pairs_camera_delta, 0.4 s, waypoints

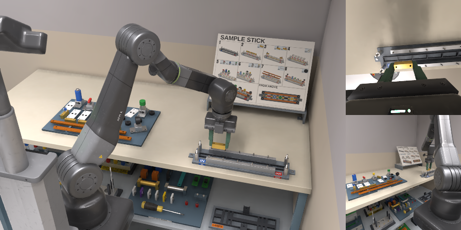R 174 107 1404, 0 84 54, 96 14 -22, 49. Base. Camera 933, -1 -84 -54

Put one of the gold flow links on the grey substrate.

position x=+7 y=+14 z=+6 rotation rx=-0.1 ry=+0.1 rz=-0.3 grip=-11 | base forward=+0 left=+0 turn_left=+0.0
